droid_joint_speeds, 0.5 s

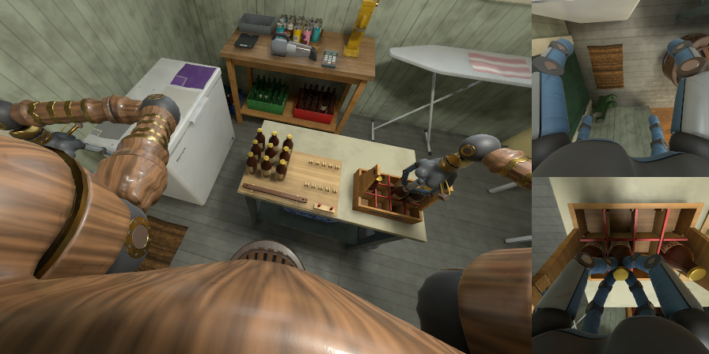R joints 84 86 -111 107 80 -71 -16, 537 -553 164, 0 1 -100, 76 65 1, 20, tips 0 -19 178, 20 0 179, 0 21 178, -20 0 179. L joints 19 69 84 97 -70 -98 13, 334 810 237, -1 0 -100, 61 -80 0, 195, tips 0 110 179, 110 0 179, 0 -110 179, -110 0 179. Torso joints 455. Base. Camera 98 12 880, 45 9 -89, 19 -98 0

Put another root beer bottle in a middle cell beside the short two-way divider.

[0.00, 0.00, 0.00, 0.00, 0.00, 0.00, 0.00, 0.86, 0.000, -0.041, 0.020, 0.063, -0.001, 0.036, 0.000, 0.063, 0.036, -0.064, -0.006, 0.038, 0.00, 0.00, 0.00, 0.00, 0.00, 0.00, 0.00, 0.00, 0.000, 0.000, 0.000, 0.000, 0.000, 0.000, 0.000, 0.000, 0.000, 0.000, 0.000, 0.000, 0.000, 0.000, 0.000, 0.000]
